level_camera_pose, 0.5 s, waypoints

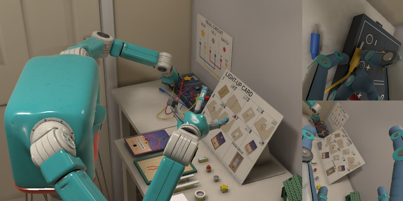R 123 727 1199, 30 11 95, 94 12 -31, 126, tips 0 -73 123, 72 0 123, 0 72 123, -72 0 123. L 83 1116 2124, 21 79 58, -12 -57 82, 0, tips 0 25 123, 16 0 123, 0 17 79, -16 0 123. Base. Camera 1159, -1 50 87, 100 2 0
R531682550530511595594512469126t500500500i500500500m500500500r500500500 L521779781521579558488443582000t500500500i500500500m500500500r500500500 B500500500

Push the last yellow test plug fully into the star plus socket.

L520780780521577560477445580000t500500501m500500501
